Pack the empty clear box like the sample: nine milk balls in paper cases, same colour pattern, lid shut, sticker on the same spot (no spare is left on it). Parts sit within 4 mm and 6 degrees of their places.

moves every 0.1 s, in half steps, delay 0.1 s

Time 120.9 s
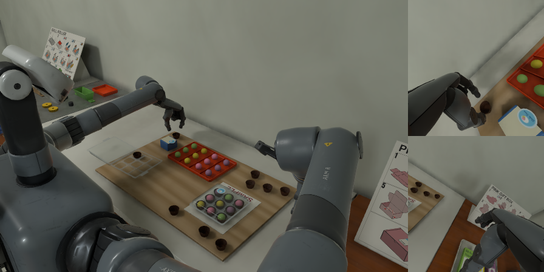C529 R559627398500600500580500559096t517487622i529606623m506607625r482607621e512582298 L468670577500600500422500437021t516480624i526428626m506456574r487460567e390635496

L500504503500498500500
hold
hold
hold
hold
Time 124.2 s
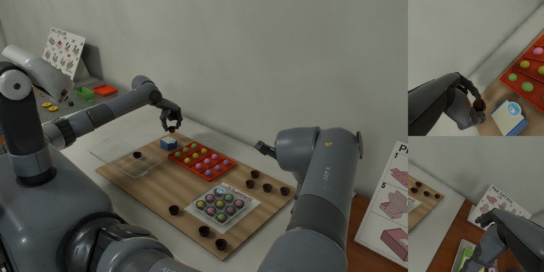C529 R559627398500600500580500559096t517487622i529606623m506607625r482607621e512582298 L463666568500600501418500443016t517477624i525433625m506456571r487459564e378636494

L451492419499518499500
L451498416497518500500
L454502416497518500500
L454504416499518501500
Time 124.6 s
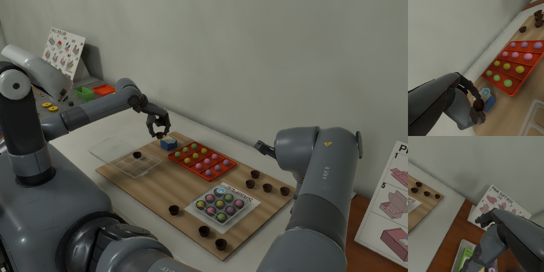C529 R559627398500600500580500559096t517487622i529606623m506607625r482607621e512581298 L453665550501600501411501454016t517477624i525433625m506456571r487459564e359634488

L452508418499518501500
L457514428497518500500
L468518445497516500500
L480516466499512499500
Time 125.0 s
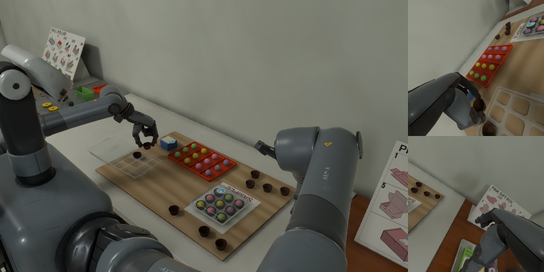C529 R559626398500600500580500559096t517487622i529606623m506607625r482607621e512581298 L444668534500600501406500466016t517477624i525433625m506456571r487459564e345633480

L490510484499508499500
L496504493
L497502497499502501500
hold
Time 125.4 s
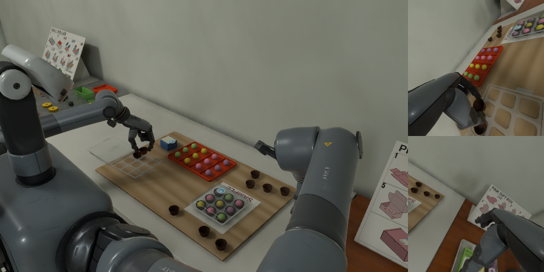C529 R559626398500600500580500559096t517487622i529606623m506607625r482607621e512581298 L442669532501600500405501470016t517477624i525433625m506456571r487459564e344633478

hold
hold
hold
L503518497
L506532497
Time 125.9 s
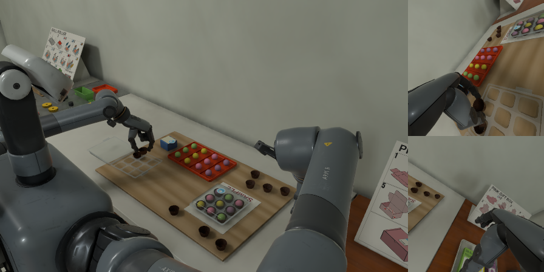C529 R559626398500600500580500559096t517487622i529606623m506607625r482607621e512581298 L442671532500600500405500470016t517477624i525433625m506456571r487459564e344634478

L503530497
L500520500
hold
L500502500
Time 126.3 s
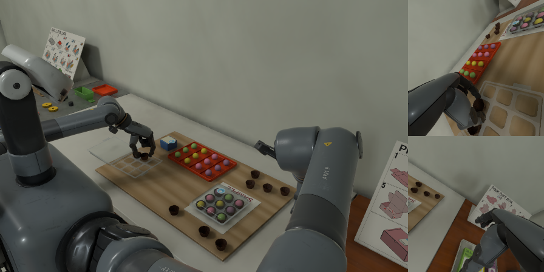C529 R559626398500600500580500559096t517487622i529606623m506607625r482607621e512581298 L443675531500600500405500470016t517477624i525433625m506456571r487459564e344636478

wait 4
L501500499t500497500i500502500r500500499
Lt500499500i500501500r500500499
Lt500501500i500499500r500500501
Lt500502500i500499500r500500501
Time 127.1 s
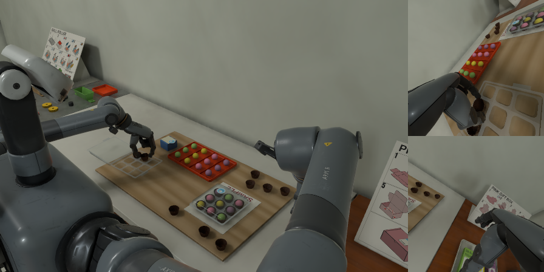C529 R559627398500600500580500559096t517487622i529606623m506607625r482607621e512581298 L443676531500600500405500470017t516478624i525433625m506456571r487459563e344636478

Lt500502500i500498500
Lt500502500i500498500
Li500497500m500500501
Lt501500500m500500502r500500501
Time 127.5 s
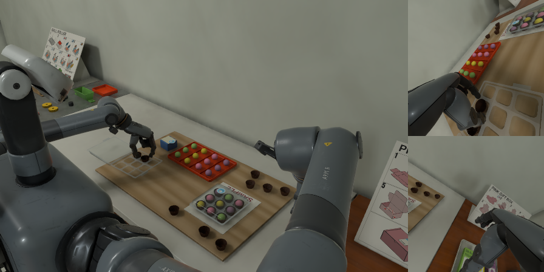C529 R559626398500600500580500559096t517487622i529606623m506607625r482607621e512581298 L443676531500600500405500470020t516480624i526430625m506456571r487459564e344636478

L500496500r500501502
L504484499i500499500m500500502
L513470496
L530458487m500500501r500500501
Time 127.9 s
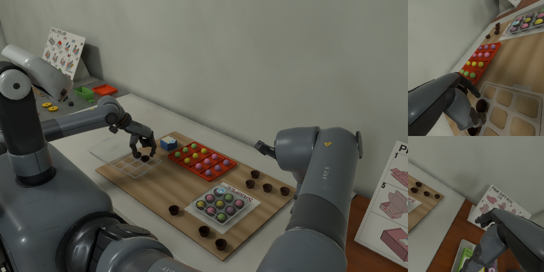C529 R559626398500600500580500559096t517487622i529606623m506607625r482607621e512581298 L444673531500600500405500470021t517480624i526429625m506456574r487460566e345635478

L551454480m500500501
R501500499 L571470472
L588488467
L595496462500502500500
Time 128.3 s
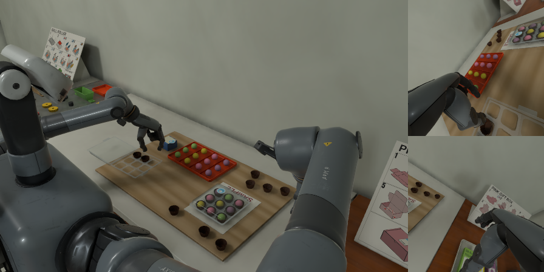C529 R559626398500600500580500559096t517487622i529606623m506607625r482607621e512581298 L456666526500600500405500470021t517480624i526428625m506456575r487460567e354634485

L596498461
L596500461
R499500501 L594500461501502499500
L594500461
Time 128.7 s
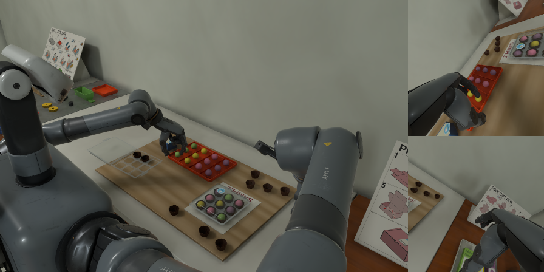C529 R559626398500600500581500559096t517487622i529606623m506607625r482607621e512581298 L477666518500600500404500471021t517480624i526428625m506456575r487460567e371639491

L595500462500502500500
L595500462
L594500461500502497500
L594500461500502497500
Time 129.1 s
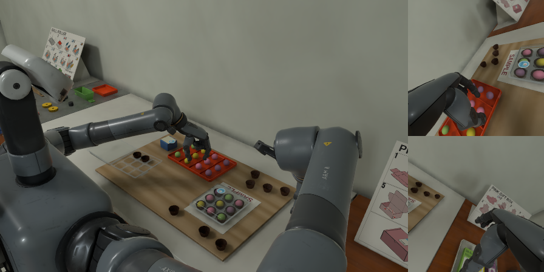C529 R559627398500600500580500559096t517487622i529606623m506607625r482607621e512582298 L498666509499600500404499472021t517480624i526428625m506456575r487460567e391643493

L594500461
L595500462501502499500
L594502464
L592508462500502500500
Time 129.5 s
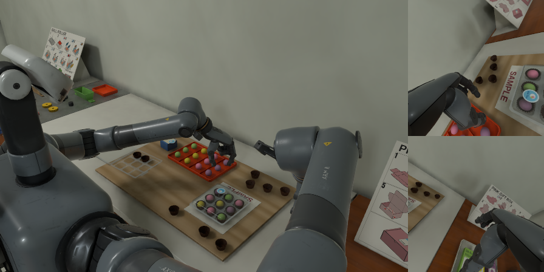C529 R559627398500600500580500559096t517487622i529606623m506607625r482607621e512582298 L519666501500600500403500474021t517480624i526428625m506456575r487460567e411642490

L588516464
L569522471501502499500
L547524482
L524516493
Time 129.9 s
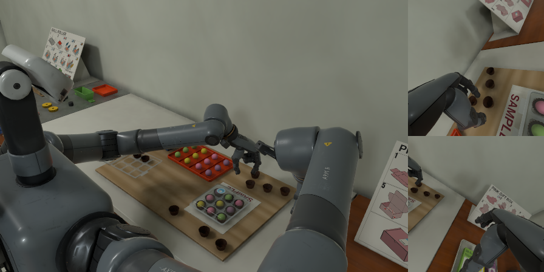C529 R559627398500600500580500559096t517487622i529606623m506607625r482607621e512582298 L536669493499600500403499475021t517480624i526428625m506456575r487460567e426641485

L508510497
L503504500
hold
hold
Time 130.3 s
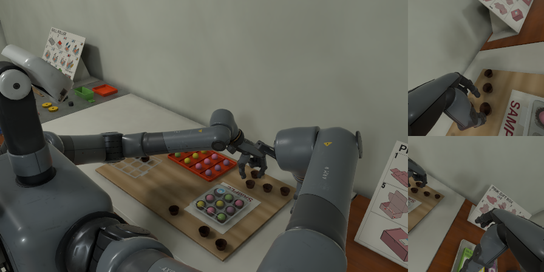C529 R559626398500600500580500559096t517487622i529606623m506607625r482607621e512582298 L539671493500600500403500475021t517480624i526428625m506456575r487460567e427641484

hold
hold
R501500499 L497518497t500505500i501495500
L494536497i501494500
L496534499
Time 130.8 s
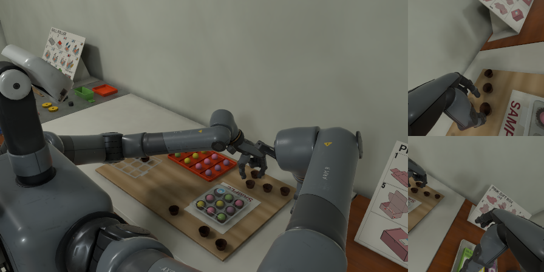C529 R559627398500600500580500559096t517487622i529606623m506607625r482607621e512581298 L538674492500600500403500475024t517482624i526426625m506456575r487460567e426643483

L499522499
L499512499
hold
hold
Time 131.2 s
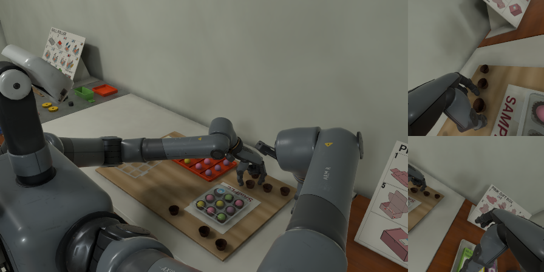C529 R559627398500600500580500559096t517487622i529606623m506607625r482607621e512581298 L538678492500600500403500475029t517484624i526422625m506456575r487460567e425645483

Lt500495500i500503500
Lt500493500i500505500
Li500505500
Lt500495500i500506500
Lt500496500i500506500
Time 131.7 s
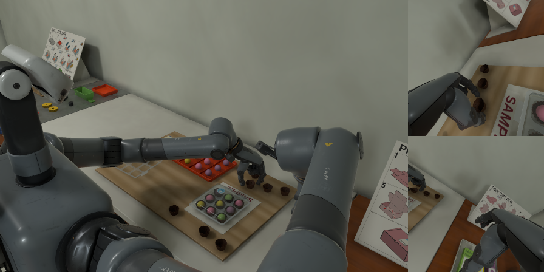C529 R559627398500600500580500559096t517487622i529606623m506607625r482607621e512581298 L538678492500600500403500475019t517478624i526428625m506456575r487460567e425645483

Lt500496500i500506500
R499498501 Lt500495500i500506500
Lt500498499i500503499m500500499r500500499
L499498501t500498499m500500498r500500498
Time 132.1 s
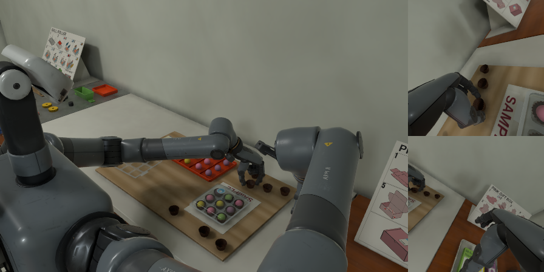C529 R559626398500600500580500559096t517487622i529606623m506607625r482607621e512582298 L538678492500600500403500475015t517476624i525432626m506456575r487460566e425645483

L497484503m500500497
L492466503r500500498
L477450508
L459444515e467482527
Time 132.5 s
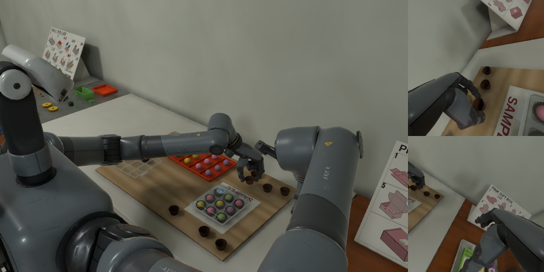C529 R559626398500600500580500559096t517487622i529606623m506607625r482607621e512582298 L536671493500600500403500475016t517476624i525432625m506456572r487460564e423643485

L433458527e442490532
L412478536
L402492538499498501500
L399498538
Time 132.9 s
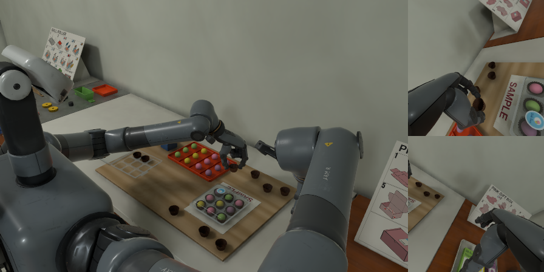C529 R559626398500600500580500559096t517487622i529606623m506607625r482607621e512582298 L516665501500600501403500474016t517476623i525432625m506456572r487460564e408643491

L401500536
R500500497 L402500538499498501500
L402502538
L399502538499498501500
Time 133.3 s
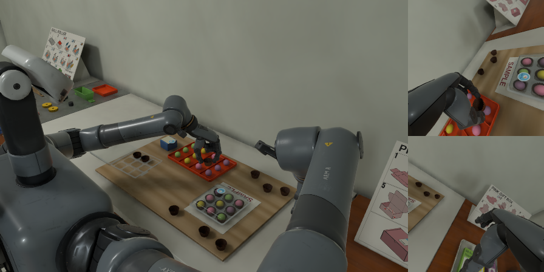C529 R559626398500600500580500559096t517487622i529606623m506607625r482607621e512581298 L497665508500600500404500473016t517476623i525432625m506456572r487460564e387643493

L399500538
L401500539500498500500
R500500500 L402500538
L401500536499498501500
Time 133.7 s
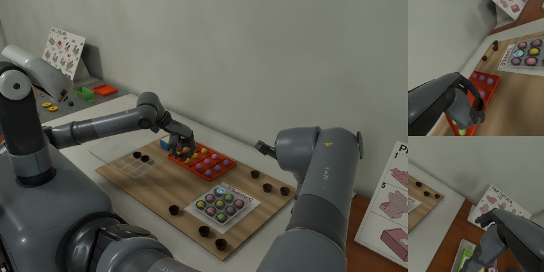C529 R559626398500600500580500559096t517487622i529606623m506607625r482607621e512581298 L475665517501600501404501472016t517476623i525432625m506456572r487460564e366639490

L402506538
L406512536499498501500
L425516529
L449516520500498500500
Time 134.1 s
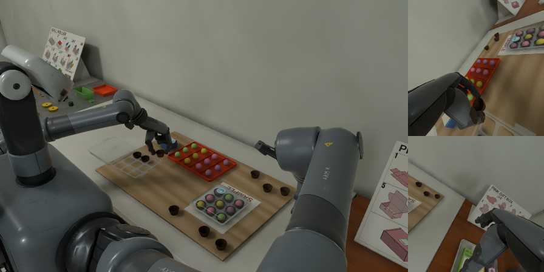C529 R559626398500600500580500559096t517487622i529606623m506607625r482607621e512582298 L455668524500600500404500471016t517476623i525432625m506456572r487460564e350634483

L472512511
L486508506
hold
hold
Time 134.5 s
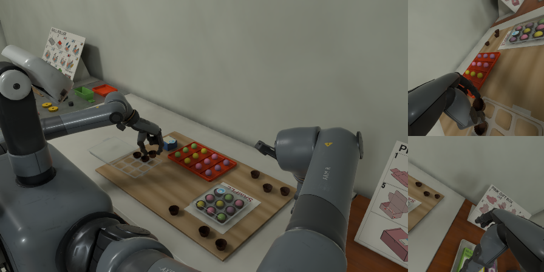C529 R559626398500600500580500559096t517487622i529606623m506607625r482607621e512582298 L451669526500600500404500470016t517476623i525432625m506456572r487460564e347633481

hold
R499500501 L499500499t502497500m500500499r500499499
hold
hold
hold
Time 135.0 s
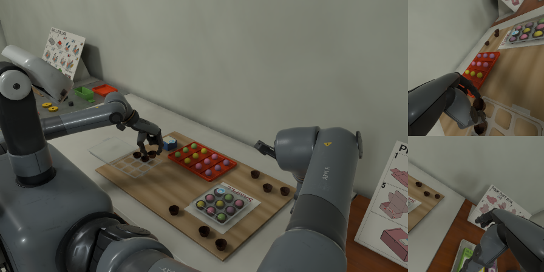C529 R559626398500600500580500559096t517487622i529606623m506607625r482607621e512582298 L451669525500600500404500470016t518476624i525431625m506456571r487459563e347633481

hold
hold
hold
Lt500498499
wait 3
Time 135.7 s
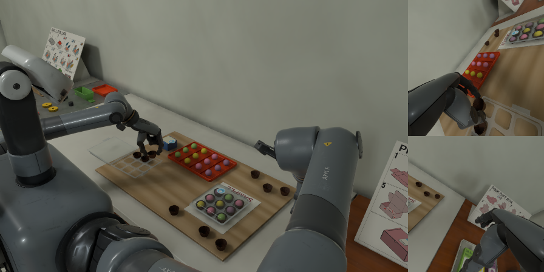C529 R559626398500600500580500559096t517487622i529606623m506607625r482607621e512582298 L451669525500600500404500470016t518476623i525432625m506456571r487459563e347633481

L500516497
L500532494
R501500499 L501530496
L501518499
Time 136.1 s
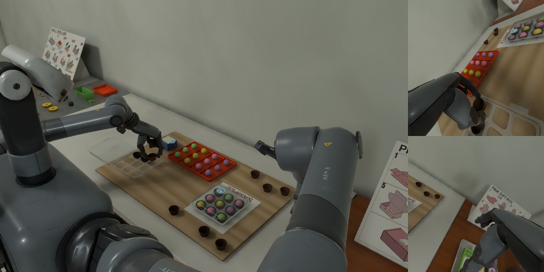C529 R559626398500600500580500559096t517487622i529606623m506607625r482607621e512582298 L451674525500600500404500470016t518476623i525432625m506456571r487459563e347635480

L500510500
hold
hold
Lt499497500
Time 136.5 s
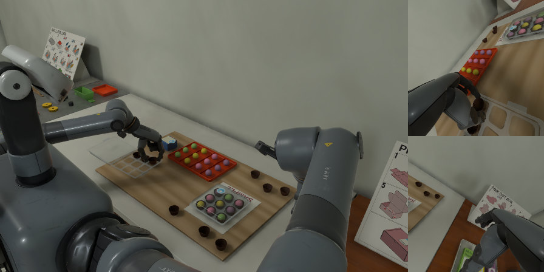C529 R559627398500600500580500559096t517487622i529606623m506607625r482607621e512582298 L451676525500600500404500470016t518476623i525432625m506456571r487459563e347636480

hold
hold
hold
hold
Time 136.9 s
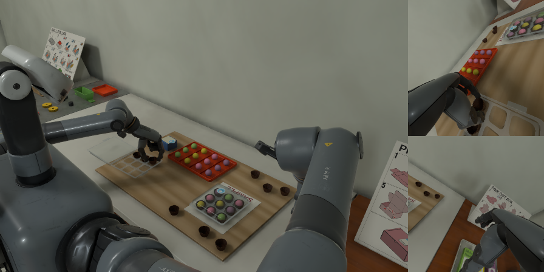C529 R559627398500600500580500559096t517487622i529606623m506607625r482607621e512582298 L451676525500600500404500470016t516476624i525432625m506456571r487459563e347636480

L499498501
hold
R499500501 L497500500
hold
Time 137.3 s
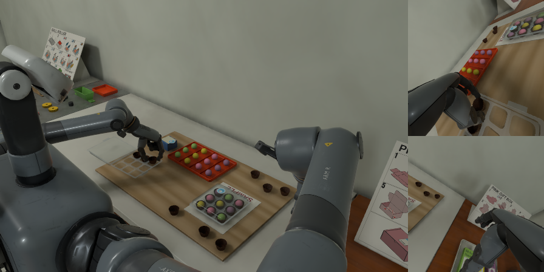C529 R559627398500600500580500559096t517487622i529606623m506607625r482607621e512582298 L451675525500600500404500470016t516476624i525432625m506456571r487459563e347636480

hold
Lt501498500i500502500
Lt500499500i500501500
Lt500501500i500499500
Lt500501500i500499500
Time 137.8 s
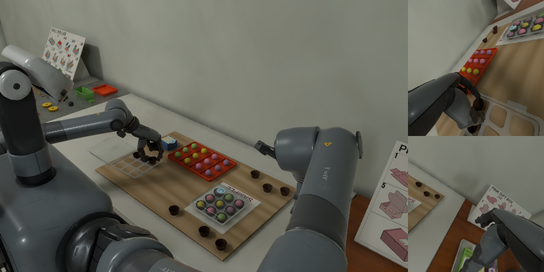C529 R559627398500600500580500559096t517487622i529606623m506607625r482607621e512582298 L451675525500600500404500470016t516476624i525431625m506456571r487459563e347636480

Lt500502500i500498500
Lt500502500i500498500
Lt500502500
Lm500500502r500501502
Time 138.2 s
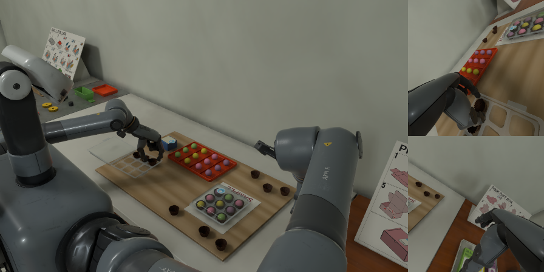C529 R559627398500600500580500559096t517487622i529606623m506607625r482607621e512582298 L451675525500600500404500470020t516479624i526429625m506456571r487459563e347636480

L500498500m500500503r500501503
L506484500m500500503e503490506
L514468497r500500502e510484513
R501500499 L535458493m500500501
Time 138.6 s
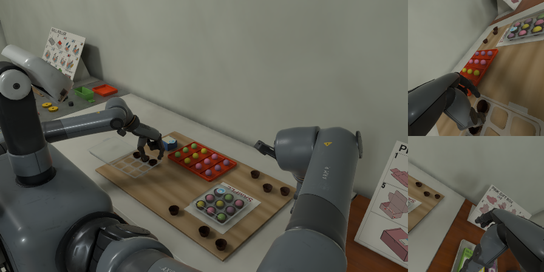C529 R559626398500600500580500559096t517487622i529606623m506607625r482607621e512581298 L452672525500600500404500470020t516479624i526428625m506456574r487460566e348634481

L557458489
L579472486
R500500500 L596488484
L605496481500502500500
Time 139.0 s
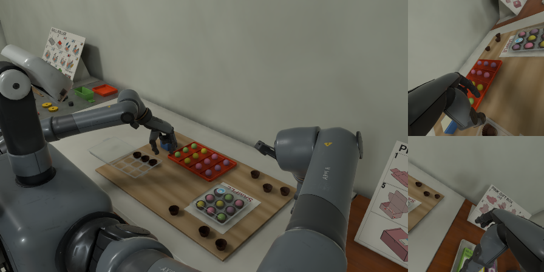C529 R559626398500600500580500559096t517487622i529606623m506607625r482607621e512581298 L468666522500600500405500470020t516479624i526428625m506456575r487460566e361636489

L605500481
L603502479
L602500478
L602500481501502499500
